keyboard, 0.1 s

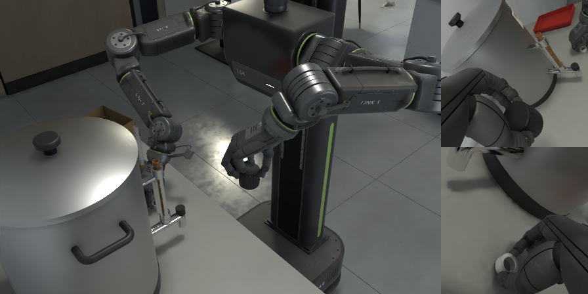R -216 852 921, 0 100 0, -53 0 -85, 11, tips 14 24 104, 14 56 106, 5 38 52, -9 36 47, -19 35 42. L 30 533 648, 0 100 0, 99 0 -12, 31, tips 13 -17 104, 20 -60 105, 6 -61 104, -9 -36 47, -18 -35 43. Base. Camera 875, -3 59 81, 100 4 0

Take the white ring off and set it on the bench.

R> f1 x11 L> x15
